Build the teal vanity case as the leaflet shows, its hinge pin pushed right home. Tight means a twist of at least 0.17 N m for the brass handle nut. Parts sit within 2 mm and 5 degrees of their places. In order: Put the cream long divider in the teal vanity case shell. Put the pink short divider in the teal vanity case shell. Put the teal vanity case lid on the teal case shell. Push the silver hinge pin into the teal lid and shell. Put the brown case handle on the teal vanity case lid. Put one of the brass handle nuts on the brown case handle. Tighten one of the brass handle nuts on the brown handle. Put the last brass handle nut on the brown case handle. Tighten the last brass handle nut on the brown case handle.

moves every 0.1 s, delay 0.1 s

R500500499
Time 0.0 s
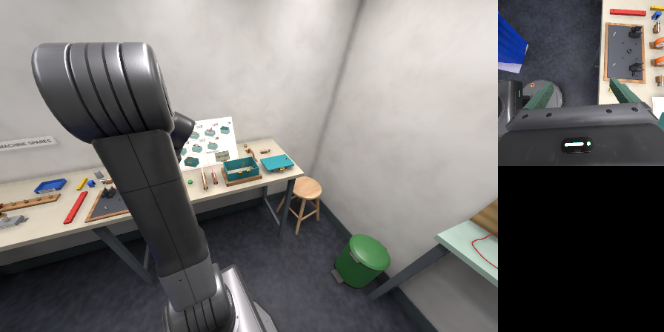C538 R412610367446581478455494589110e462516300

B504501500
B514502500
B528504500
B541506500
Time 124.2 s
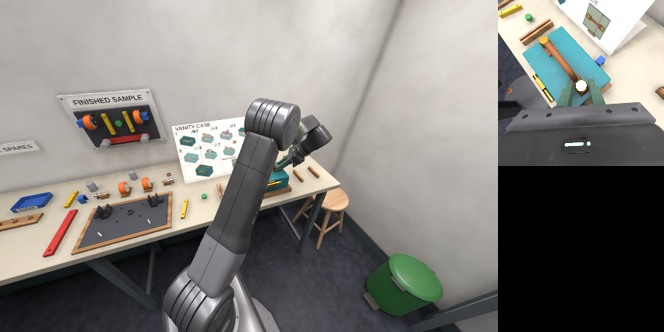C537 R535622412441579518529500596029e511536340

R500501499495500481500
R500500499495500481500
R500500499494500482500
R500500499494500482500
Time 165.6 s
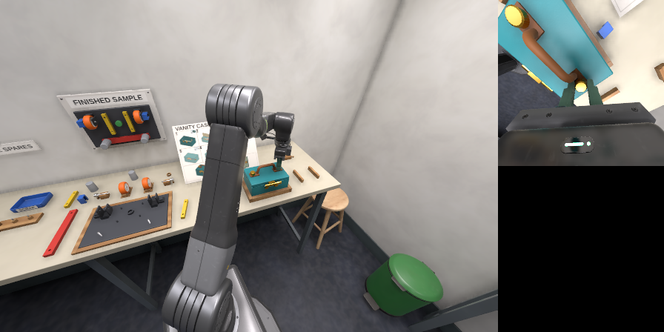C537 R536624412500600500529500596023e492528339

hold
hold
hold
hold
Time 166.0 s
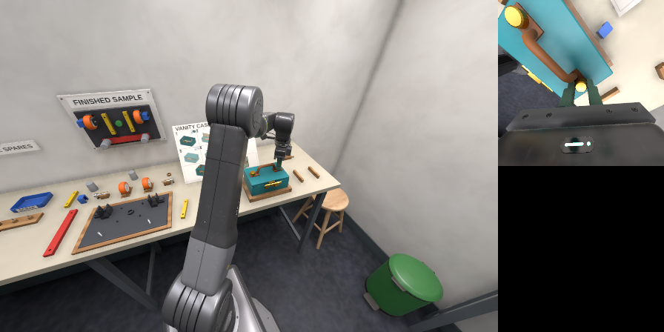C537 R536624412500600500529500596023e492528339

R499499499500500500510
R499499499500495500505
R499499499500477500500
R500499498500457500500
R500499498500447500500
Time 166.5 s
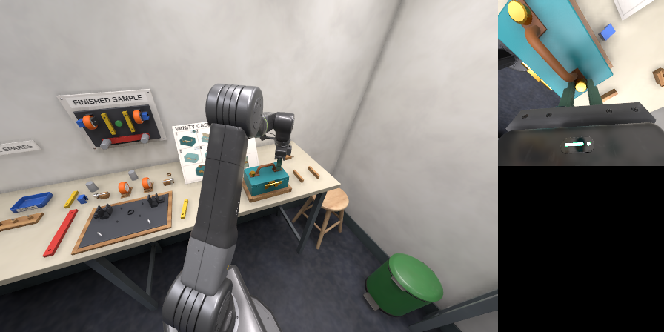C537 R536624412500600500516500599024e492528339

R500499499501446500500
R499499499501446500500
R499499499500449500472
R499499499500468500500
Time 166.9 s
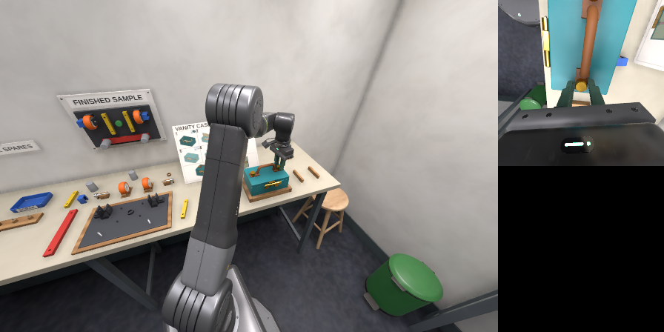C537 R536624412500600500441500581028e492528339

R500500499500491500500
R500500499500512500500
R500500499500526500500
R499499499500532500500
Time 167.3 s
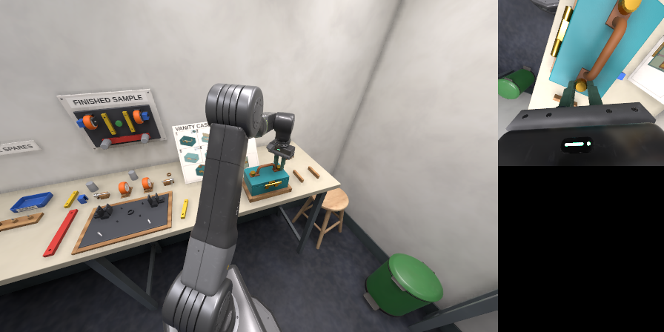C537 R536624412500600500426500567023e492528339

R499499499500533500500
R499499499500533500500
R499499499500533500500
R499499499500533500500
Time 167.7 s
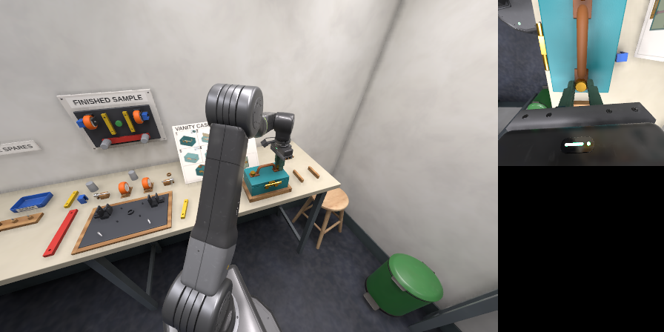C537 R536624412500600500465500594023e492528339

R500499499500533500500
R500499499500533500500
R500499499500531500500
R499499499500520499500
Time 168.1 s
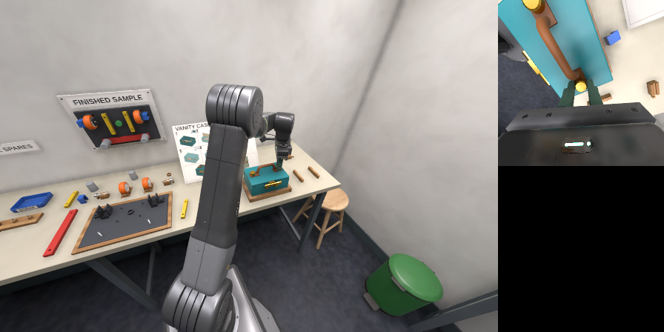C537 R536624412500600500512500599024e492528339

hold
R499499499500502500500
hold
hold
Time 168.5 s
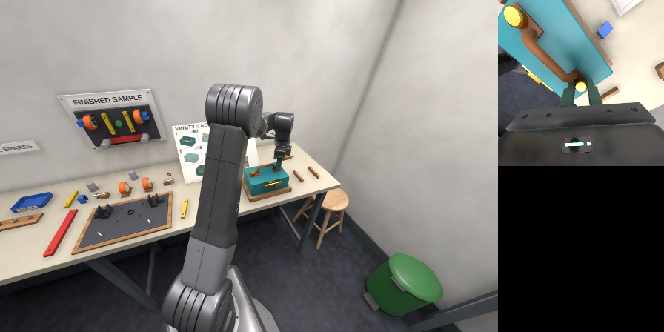C537 R536624412500600499529500596023e491528339

R500499499501500500513
hold
R499499498500500500500
hold
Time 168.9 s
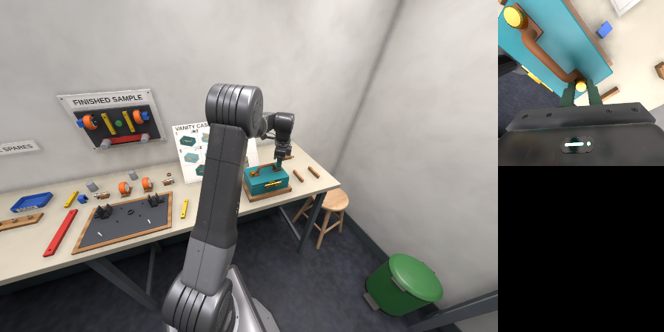C537 R536624412500600500530500595026e492528339

R499498499
R500492499
R500484499
R499474497
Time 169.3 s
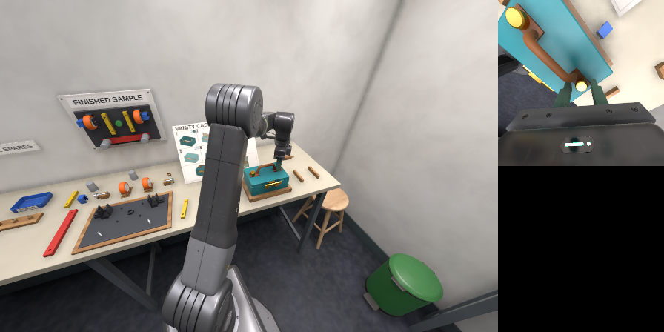C537 R536623412500600500530500595036e491528339

R498466493
R497463485
R495463477
R494465471
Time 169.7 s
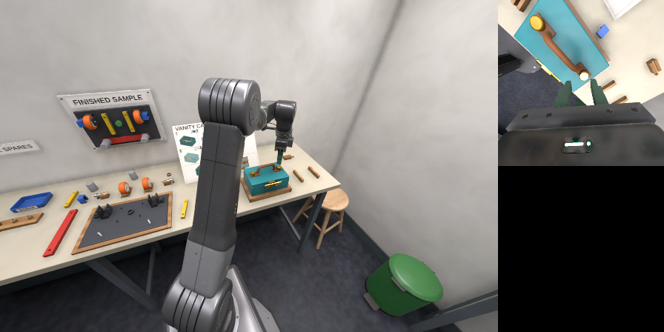C537 R535610409500600500530500595036e489523333

R493466468
R493470470
R494474475
R496482482
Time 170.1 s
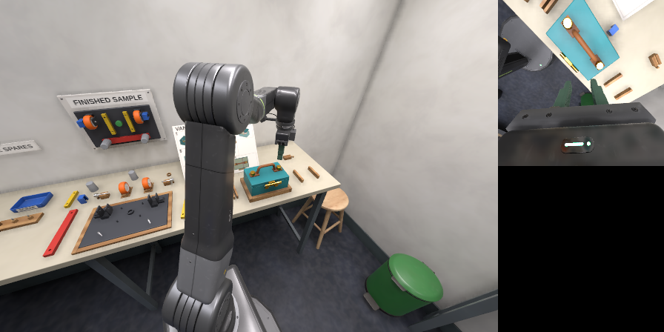C537 R533596397500600500530500596036e485516319

R498488488
hold
R499498498
hold
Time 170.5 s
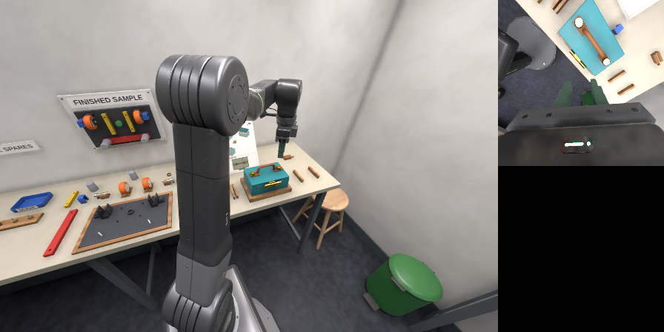C537 R532590391500600500530500595036e483514314

hold
hold
hold
hold
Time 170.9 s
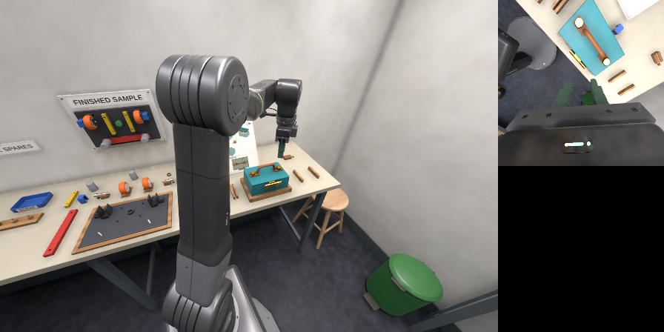C537 R532590391500600500530500595036e483514314

hold
hold
hold
hold
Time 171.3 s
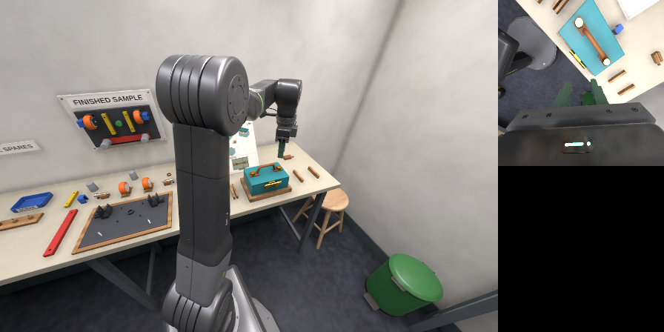C537 R532590391500600500530500595036e483514314

done
